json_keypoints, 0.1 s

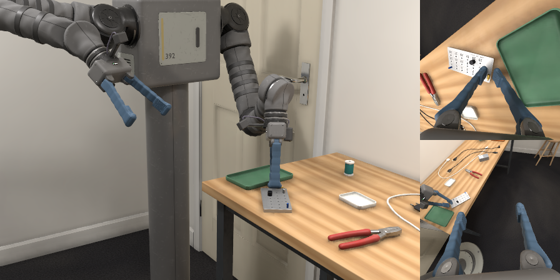R 460 -343 250, 71 30 -64, 41 -91 3, 124. L 537 -2 23, 26 -23 -94, -72 61 -34, 15. Camera 1452 -921 522, -76 58 -28, 61 80 0
{"right": {"points": [375.0, -378.9, 326.5, 431.2, -277.5, 248.1, 489.8, -408.9, 252.3]}, "left": {"points": [505.4, 25.5, 135.8, 524.0, 9.0, 17.1, 549.1, -12.3, 29.2]}}

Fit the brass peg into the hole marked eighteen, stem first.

{"right": {"points": [375.0, -378.8, 326.5, 431.2, -277.4, 248.1, 489.8, -408.8, 252.3]}, "left": {"points": [506.2, 25.1, 131.8, 524.9, 8.6, 13.1, 550.0, -12.7, 25.2]}}
